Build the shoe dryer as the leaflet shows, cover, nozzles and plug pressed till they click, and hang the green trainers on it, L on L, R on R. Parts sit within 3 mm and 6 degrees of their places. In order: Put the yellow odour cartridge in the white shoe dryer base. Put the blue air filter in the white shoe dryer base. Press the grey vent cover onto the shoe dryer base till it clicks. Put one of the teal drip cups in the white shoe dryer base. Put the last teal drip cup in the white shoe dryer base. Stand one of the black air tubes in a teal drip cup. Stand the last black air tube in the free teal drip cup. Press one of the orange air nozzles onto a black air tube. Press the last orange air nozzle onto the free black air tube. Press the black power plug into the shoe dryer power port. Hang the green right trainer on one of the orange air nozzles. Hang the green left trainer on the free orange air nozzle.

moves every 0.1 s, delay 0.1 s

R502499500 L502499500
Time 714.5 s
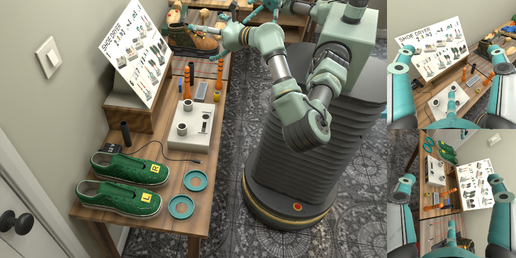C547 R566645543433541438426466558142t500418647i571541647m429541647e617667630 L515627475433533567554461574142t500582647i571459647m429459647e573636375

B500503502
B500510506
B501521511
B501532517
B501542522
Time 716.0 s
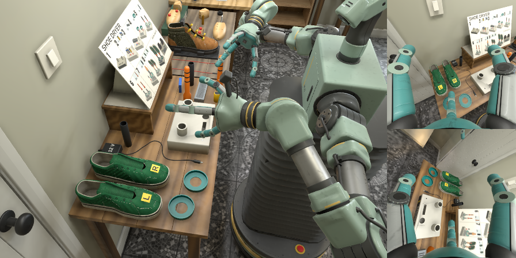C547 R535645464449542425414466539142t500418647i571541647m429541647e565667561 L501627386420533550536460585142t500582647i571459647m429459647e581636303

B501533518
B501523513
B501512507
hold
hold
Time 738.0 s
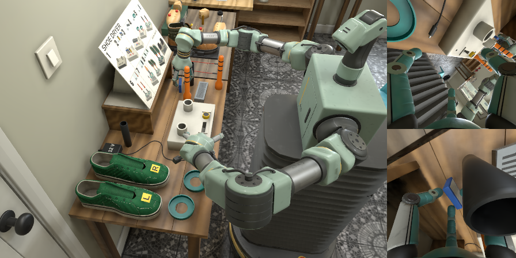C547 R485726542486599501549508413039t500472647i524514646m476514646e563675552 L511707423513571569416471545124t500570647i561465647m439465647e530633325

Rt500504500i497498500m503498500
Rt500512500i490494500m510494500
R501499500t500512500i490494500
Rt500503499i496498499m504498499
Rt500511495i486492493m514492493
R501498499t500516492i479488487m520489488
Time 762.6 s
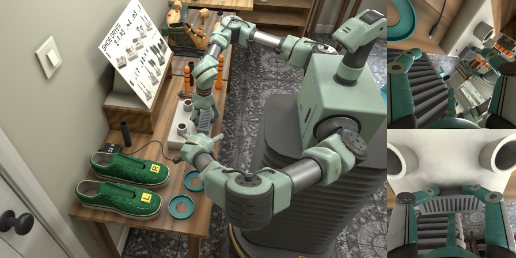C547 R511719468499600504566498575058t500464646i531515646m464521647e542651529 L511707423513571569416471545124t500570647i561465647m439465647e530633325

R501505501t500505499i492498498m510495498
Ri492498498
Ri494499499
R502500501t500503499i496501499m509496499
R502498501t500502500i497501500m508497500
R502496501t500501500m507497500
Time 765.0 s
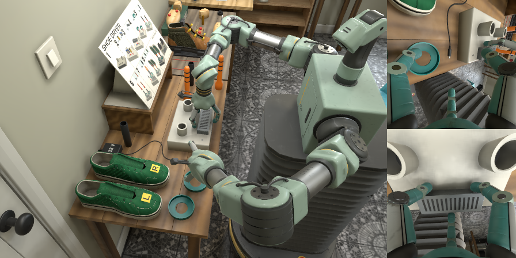C547 R511718469499600504566498575085t500450647i544524646m456525647e542651529 L506714407491576564464437569124t500570647i561465647m439465647e538630317

L496521494496508514500
R501498501 L498520502498504507500
R501495501 L500516505
R501487501
R501477500 L502504503
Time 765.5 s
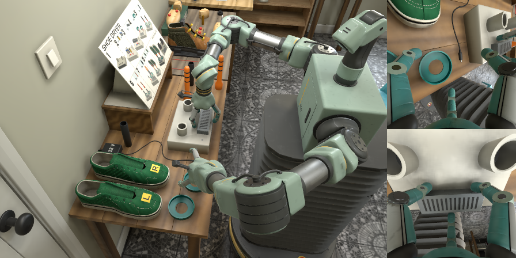C547 R511718469499600504566497575085t500449647i544525646m456525647e542651529 L504721405484576563481435574124t500570647i561465647m439465647e535628320

R503466502498503501500
R506458507495508503500
R509458516491515507500
R513465526487521510500
R516474532483526512500
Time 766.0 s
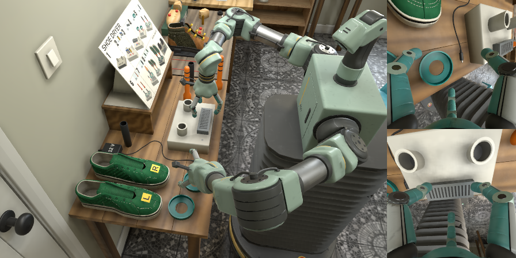C547 R513704471495600498573505568085t500449647i544525646m456525647e545644534 L504722405484576563481435574124t500570647i561465647m439465647e534628322

R517479535481528511500
R518481535479529510500
R517482534477529509500
R518482534476529508500
R518482534475528507500
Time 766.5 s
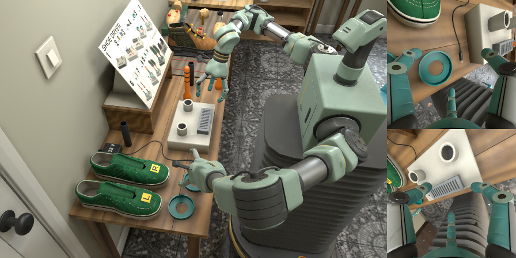C547 R518697483476595479589530534085t500449647i544525646m456525647e566651556 L504722405484576562481436574124t500570647i561465647m439465647e534628322

R518481534474527506500
R517482534473526505500
R517482533472524504500
R516483533472522503500
R514484528475519502500
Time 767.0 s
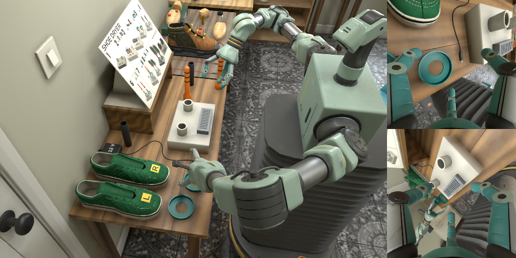C547 R525689497454578458589542481085t500449647i544525646m456525647e596658571 L504722405484577562481436574124t500570647i561465647m439465647e534628322

R511488522480515501500
R507492513487510500500
R504495506
hold
hold
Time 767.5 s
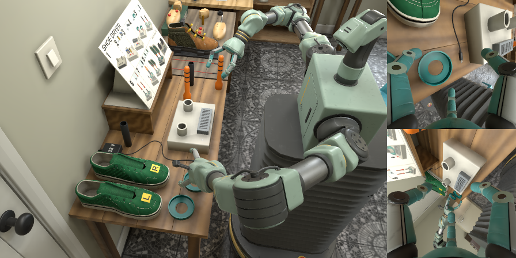C547 R529685504445567450583536458085t500449647i544525646m456525647e617657574 L504722405484577562481436574124t500570647i561465647m439465647e534628322

R501499500
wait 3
R501499499
R501499498
hold
hold
R501499499
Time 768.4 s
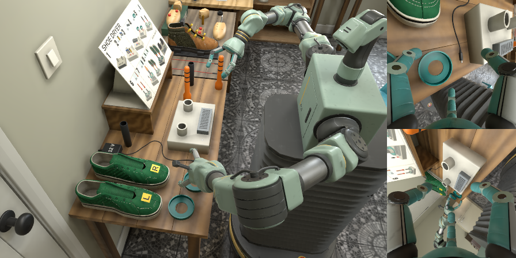C547 R529685504445567450583536457085t500449647i544525646m456525647e617657574 L504722405484577562481436574124t500570647i561465647m439465647e534628322

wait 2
L501504502
L501509504e493511504
L500514506e492519501
L500517507500500500500e492524499
L499516505e491519504
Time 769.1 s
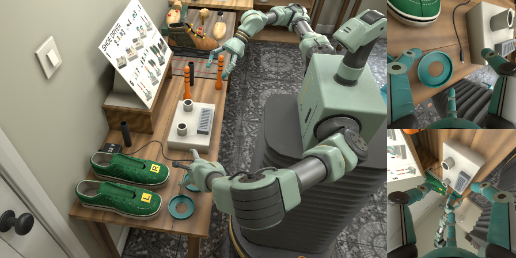C547 R529685504445567450583536457085t500449647i544525646m456525647e617657574 L504724406484577562481436574124t500570647i561465647m439465647e533630322

L500512504e492510506
L500508503e492502510
L502505502
L502503502
hold
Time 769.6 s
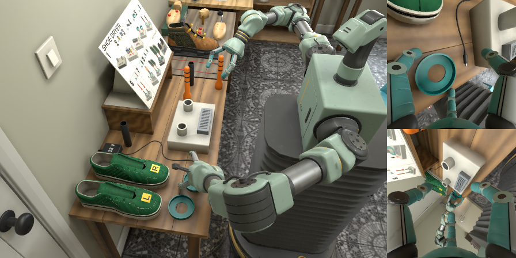C547 R529685504445567450583536457085t500449647i544525646m456525647e617657574 L503730408484577562481436574124t500570647i561465647m439465647e530635324

L501501500
hold
Li499499500
hold
Lm500498500
Lm500498499
Lt500491500i492503500m507503500e497497505
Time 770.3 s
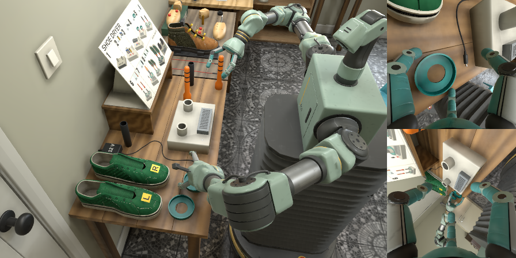C547 R529685504445567450583536457085t500449647i544525646m456525647e617658574 L504730408484577562481436575124t500570647i561465647m439466647e530635324

L500502500501500500500t500488500i489505500m510505500
Li489505500m511505500
Lt500494500i496502500m505502500
L501500499501500500500t500501500m501500500
Lt500501501i490505501m509505501
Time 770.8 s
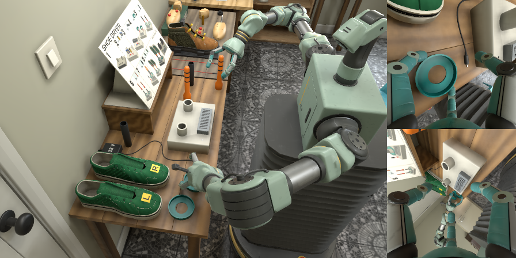C547 R529685504445567450583536457085t500449647i544525646m456525647e617657574 L503731408484577562481436574103t500558647i552470646m448470646e529635325

L501496499t500491501i477512499m522512499
L501490500t500479499i465519494m535519494
L501476498
L503458495500499500500t500494499i473509496m528509496
L509446485500496500500t500515500i500490500m501490500
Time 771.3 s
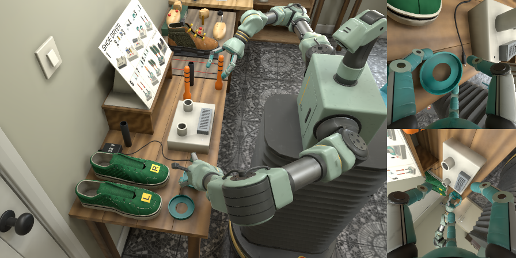C547 R528685504445567450583536457085t500449647i544525646m456525647e617657574 L503727408485576563481435574082t500540646i550482646m450482646e530632326

L516442470501492501500i500487500m500488500
L523444456501489501500i499487500m501488500e556444477
L527446448502487501500i498492500m502492500e565445477
L528448446502487500500i497496500m504495500e568442488
L527449448502487500500i496499500m504498500
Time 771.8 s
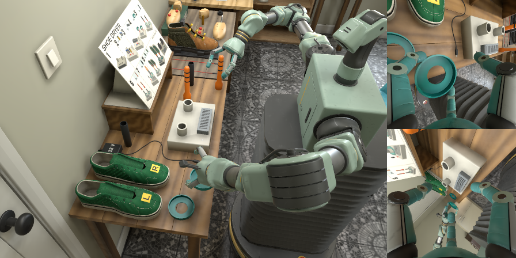C547 R529685504445567450583536457085t500449647i544525646m456525647e617657574 L510704394476575562473434570103t500557647i552467646m448468646e547609320

L523456455501489500500m504500500
L518466466500491500500i495502500m505502500
L511478477500494500500i495503500m505503500e530476510
L506488488i494504500m506504500e515488506
Li494504500m506504500e505496503
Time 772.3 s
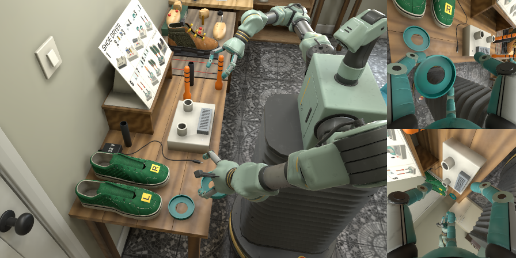C547 R529685504445567450583536457085t500449647i544525646m456525647e617657574 L517689378467574559464432564103t500557647i552468646m448468646e571590321

Li493504500m507504500
Li493504500m507504500
hold
Li492503501m508503501
hold
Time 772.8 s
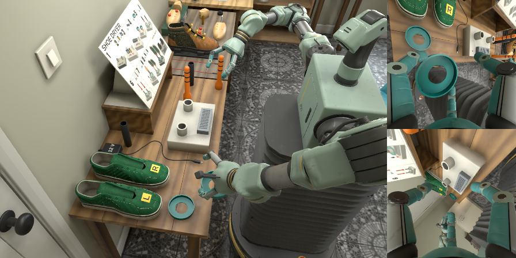C547 R529685504445567450583536457085t500449647i544525646m456525647e617658574 L517689378467574559464432564100t500557647i551471646m449471646e573589321

Li491503501m509502501
L501499498
L500498496500499500500
L498497493501497501500i490502500m510502500
L496495490502495502500
L494494486503492503500i490501500
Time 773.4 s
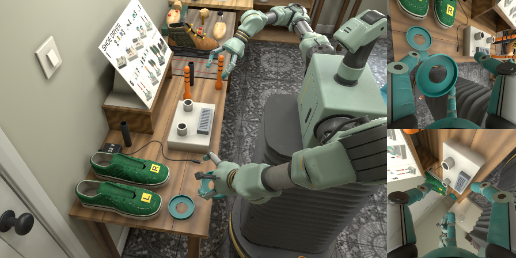C547 R529685504445567450583536457085t500449647i544525646m456525647e617657574 L516689377466574559463432564100t500557647i551472647m449472647e573589321

L493492481503491504500i489501500m511502500
L492492478504489505500
L491492475505488505500m512502500e525520471
L491493474506486505500i488501500
L491494472507485505500
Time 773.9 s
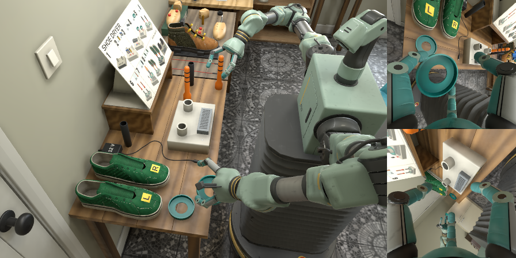C547 R529685504445567450583536457085t500449647i544525646m456525647e617657574 L513686370455569557459427555100t500557647i551472646m449472647e581593312

L491496473508485504500m513502500
L491499474509485504500i488501500
L491502477510485503500i487501500
L491505481512486502500m514502500
L491508487513487500500i487502500
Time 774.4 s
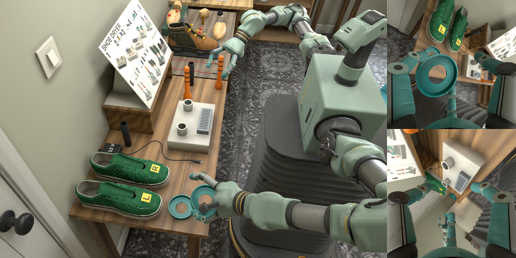C547 R529685504445567450583536457085t500449647i544525646m456525647e617658574 L508685359440559554454419537100t500557647i551471647m449472647e592608298

L490512494513489499500m515502500
L489514502513491498500i486502500
L488516512514493498500
L487516521513496497500m516502499e486571484
L486515531513498496500e476570490
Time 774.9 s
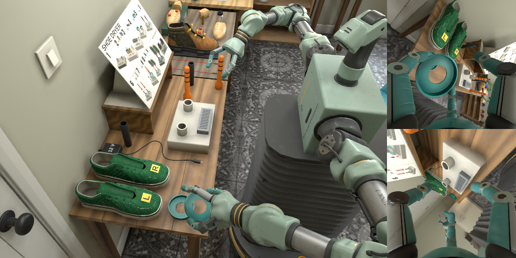C547 R529685504445567450583536457085t500449647i544525646m456525647e617658574 L503690357432550554448415514100t500557647i551471647m449472647e595631287

L485513541511502495500i485502500e467564495
L485510550510505495500m516502499
L486507557508507495500
L489503562505509495500i484503499m517502499e445543514
L492499566503511496500e440533521
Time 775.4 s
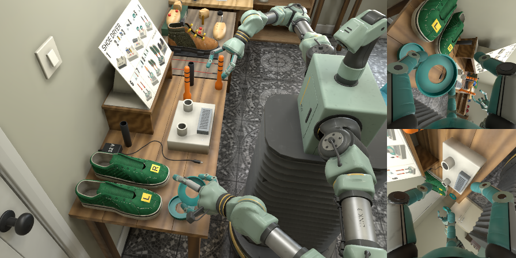C547 R529685504445567450583536457085t500449647i544525646m456525647e617657574 L497695373437545563443418502100t500557647i551471647m450472646e582657286

L495495569500514497500i483503499e437520524
L499493572497515497500e433513530
L502491568494515498500e436503532
L506490564492515499500i482504499m518502500e438495537
L508489559490515501500e443487536
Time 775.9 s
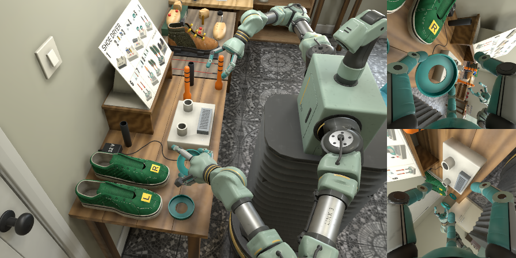C547 R528685504445567450583536457085t500449647i544525646m456525647e617657574 L496695401452548573439421512099t500557647i551471646m450472646e558667296

L510489554489514501500e447479538
L511489548487513502500i482504499e452474538
L512490542486512503500i481504499m519502499e457471538
L512491536485511504500e463469539
L511492530486510505500e470467535
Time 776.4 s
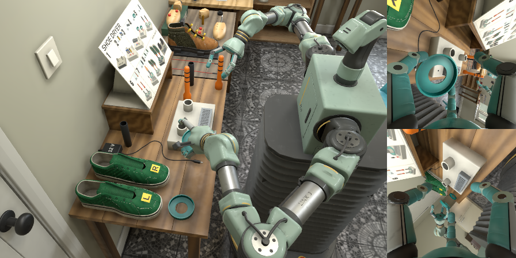C547 R529685504445567450583536457085t500449647i544525646m456525647e617658574 L499692421464558573445424534099t500557647i551471646m449471647e537659312

L510493524486508505500m520503499e475467533
L509493519487507505500i480504499e480468531
L508494515487505505500e483471529
L506495512489504504500e487473525
L505496509490503504500m521503499e490477521
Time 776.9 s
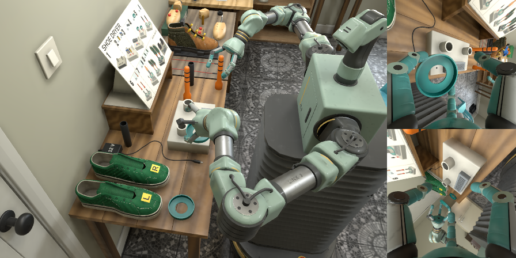C547 R529685504445567450583536457085t500449647i544525646m456525647e617657574 L504689433469570564456430556099t500557647i550471646m449471647e527646325

L504496506493503503500i479504499e494481517
L503497503494502503500
L502497501
Lm522503498
hold
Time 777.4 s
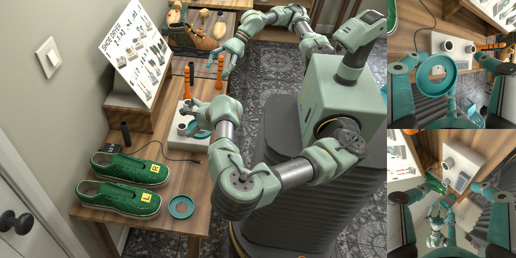C547 R529685504445567450583536457085t500449647i544525646m456525647e617658574 L505688436467575557462434565099t500557647i550471646m449471647e525638332

Li478504499m522504498
hold
Lm522504498
Lm523504498
Li477505499
hold
Li476505499
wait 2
L499500509m524504498
L496502522i475505499
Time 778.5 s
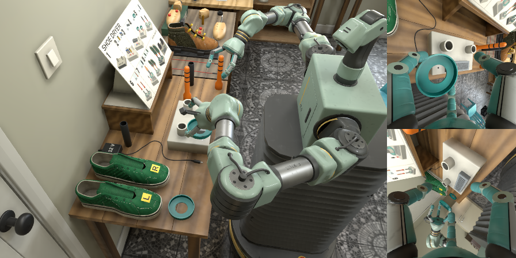C547 R529685504445567450583536457085t500449647i544525646m456525647e617658574 L505688436467576557462434565099t500557647i551471647m450471646e525638332

L491506543499500500500
L487509560
L485510572499500499500i475505498e473504575
L485510576m525504498e478505579
L485510577i474505498e484505579
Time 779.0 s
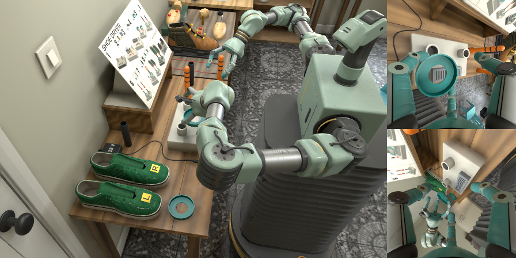C547 R528685504445567450583536457085t500449647i544525646m456525647e617658574 L501691456468577556461436566099t500557647i551471647m450471646e517639350

L485511576500499500500e489510579
L484511575
L485511572i474505497
L489515554
L494517534500500501500i473505497m526504498
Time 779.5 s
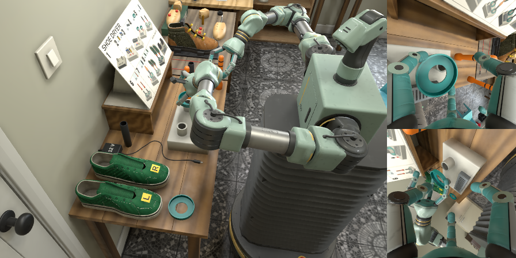C547 R529685504445567450583536457085t500449647i544525646m456525647e617658574 L495697487468577555460437566099t500557647i550471647m450471646e513642382

L497516514
L499510504
hold
L501501499
Li473505496
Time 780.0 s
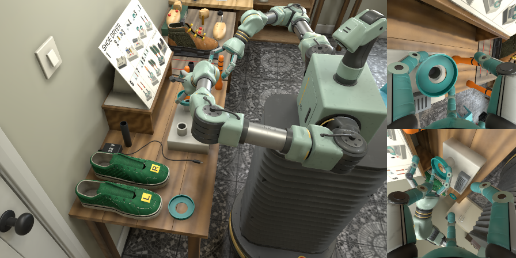C547 R529685504445567450583536457085t500449647i544525646m456525647e617658574 L494702493468577555461436566099t500557647i550472647m450471646e514647391

Lm527505497
hold
Lm528505497
Li473505497
hold
L501500498m529505497
L501503498499500499500i472504497
L501507497
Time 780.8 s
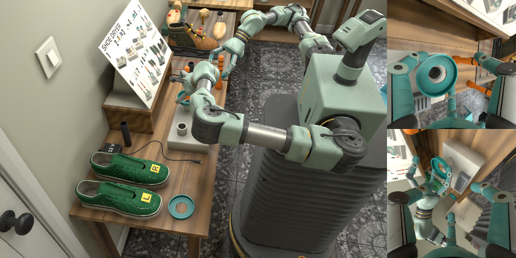C547 R529685504445567450583536457085t500449647i544525646m456525647e617658574 L494702493468577555461436566099t500557647i550472646m449471646e514647391

L501509497
L501509498
L501509498m530505497
L501507499
L501504499
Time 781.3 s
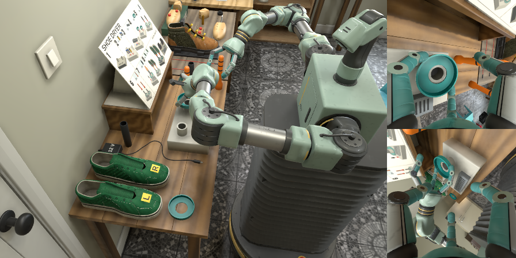C547 R529685504445567450583536457085t500449647i544525646m456525647e617658574 L494706493468578554460437567099t500557647i550472646m449471647e513649391

L501501499500500500500m530506496
Li471504497m531506496
hold
hold
L501501499
L501505499
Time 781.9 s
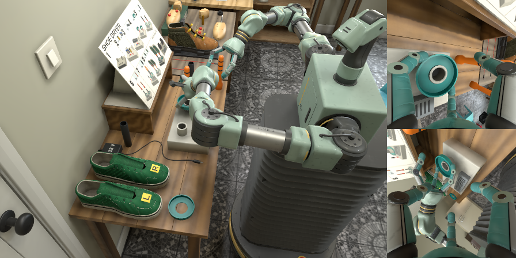C547 R529685504445567450583536457085t500449647i544525646m456525647e617658574 L494707493468578554460437567099t500557647i550472646m450471646e513650391

L501512499m532506496
L501517499
L501518499i470504497
L501516499
L501511499
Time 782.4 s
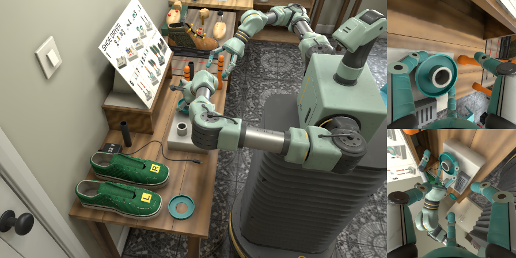C547 R529685504445567450583536457085t500449647i544525646m456525647e617658574 L494713493468578554460437567099t500557647i550471646m450471647e513654392

L501508498
Lm533506495
Li469505497
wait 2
Lt500509500i476499500m525501499
Lt500514500i482496502m520498501
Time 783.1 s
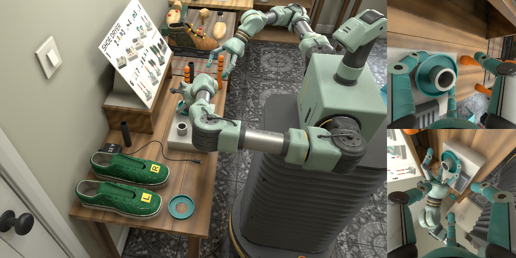C547 R529685504445567450583536457085t500449647i544525646m456525647e617658574 L494716493468578554460437567099t500557647i550472646m450472646e513656392

L501500499i484495503m518497502
Lt500506500i486494502m517496502
Li488494501m515496501
Li489493501m512496501
Li491492500m510495501
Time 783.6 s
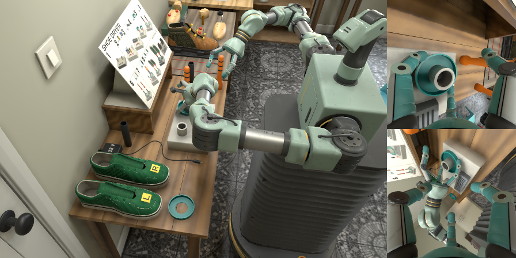C547 R529685504445567450583536457085t500449647i544525646m456525647e617658574 L494715493468578554460437567110t500571647i551469649m450469649e513656392

Li493492500m508494501
Li495491499m506494500
Li497491499m504494499
Li498491499m502493499
Li500491499m500493499
Li502491498m498493499
Li504490498m496492499
Li505490498m495492498
Li506490498m493492498
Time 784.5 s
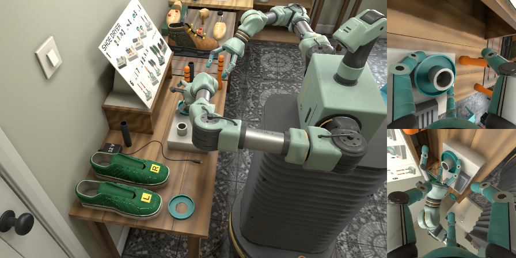C547 R529685504445567450583536457085t500449647i544525646m456525647e617658574 L493715493468578554461437567114t500571647i553466648m448467648e513656392

Li508490498m492492498
Li509490497m491492497
Li510490497m491492497
Li510491496m491493497
Li510491497m492494498
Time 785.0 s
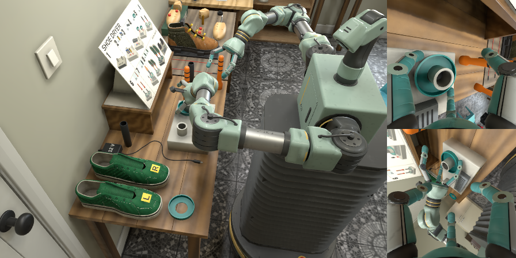C547 R529685504445567450583536457085t500449647i544525646m456525647e617658574 L494715493468578554461437567121t500571647i556464647m442464647e513656392

Li509492497
Li508493498
Lm495495499
Li506494498m496496499
hold
L501503499i504495498
L501501499i503495499m498496499
L501493499m498497499
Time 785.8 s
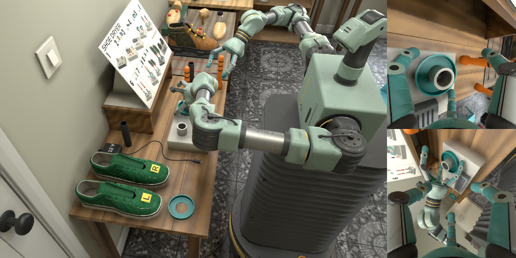C547 R529685504445567450583536457085t500449647i544525646m456525647e617658574 L494715493468578554460438567129t500571647i564463646m437463646e513655392

L501482499i501496499m499497499
L501469492500499500500m500499500
L501458481i497503501m503503501e500468483
L501459463499498499500i496505502m503504501
L501467445499497498500i496505502
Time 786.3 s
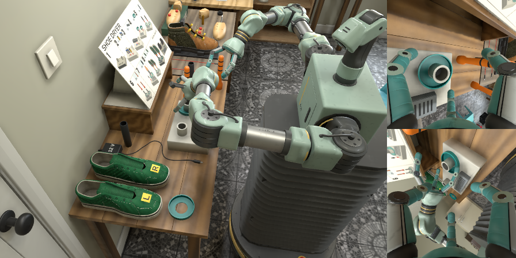C547 R529685504445567450583536457085t500449647i544525646m456525647e617658574 L493706490468578553460438567130t500571647i564460645m437462646e513650390

L501477431498496498500
L501483424498496498500i499502500
L501485422498496498500
L501485422497495497500
L501487422497495497500e517487433
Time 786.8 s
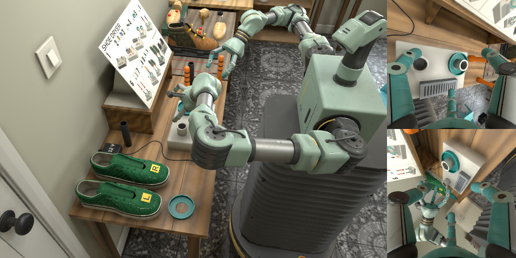C547 R529685504445567450583536457085t500449647i544525646m456525647e617658574 L493697462467580550454440566125t500571647i561465647m439465646e514641366

L501491422497495498500
L501497423497496498500
L501505424498496498500
L501513425498495498500
L501521426498495498500
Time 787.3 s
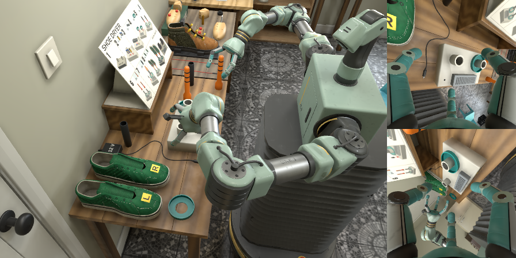C547 R529685504445567450583536457085t500449647i544525646m456525647e617657574 L492695431466583545449444565125t500571647i561465647m439465646e522638338

L501525426497495498500e534516446
L501527427497495498500e536516450
L501528427497495498500e539516452
L501528427498495498500e542517454
L500529429498496499500
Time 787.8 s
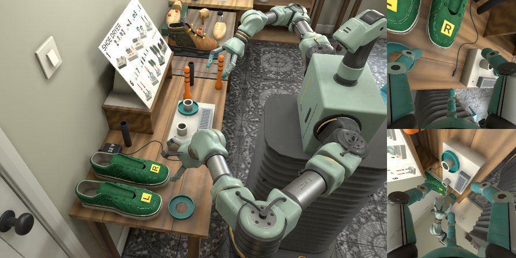C547 R529685504445567450583536457085t500449647i544525646m456525647e617657574 L491705404466585540443447563125t500571647i561465647m439465646e535645315

L500530433498496499500
L499531448498496499500
L498530469
L497526488
L497518498
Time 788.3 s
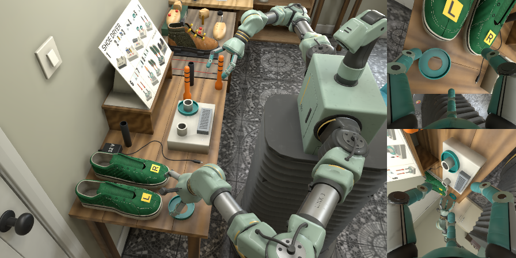C547 R529685504445567450583536457085t500449647i544525646m456525647e617657574 L490719379465586536439450561125t500571647i561465647m439465646e550652301

L499509501
L500503501
L501500500
hold
hold
hold
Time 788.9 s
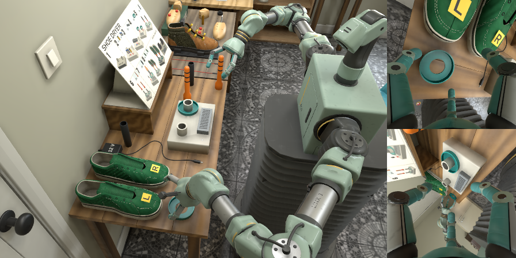C547 R529685504445567450583536457085t500449647i544525646m456525647e617657574 L489723379465587536439450561125t500571647i561465647m439465646e549654301

hold
hold
L501499501
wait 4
L499503501
L498508502499501500500
L497515503
L497518503
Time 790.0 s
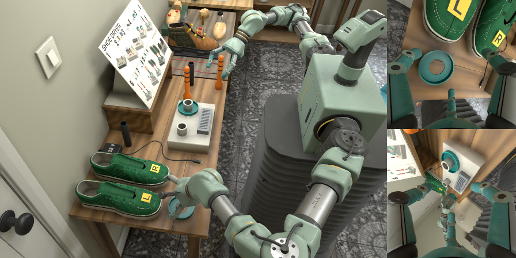C547 R529685504445567450583536457085t500449647i544525646m456525647e617657574 L489723379465586536439450561125t500571647i561465647m439465646e548654302

L498516503
L498512502
L499508502
L500505501
L500503501
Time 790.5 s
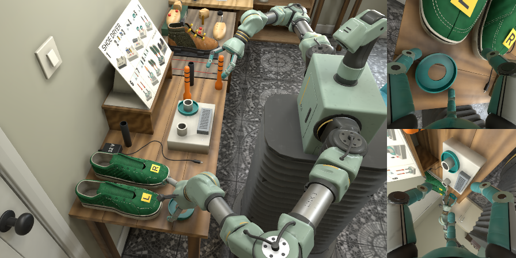C547 R529685504445567450583536457085t500449647i544525646m456525647e617657574 L488730381465587535439450562125t500571647i561465647m439465646e545657304

hold
hold
L501500500
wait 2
Rt500504500i496498500m504498500 L501500499t500497500i496502500m505502500
Rt500512500i489494500m510494500 L501501499501499501500t500489500i489506500m511506500
Rt500512500m510494500 Lt500489500i489506500m511506500
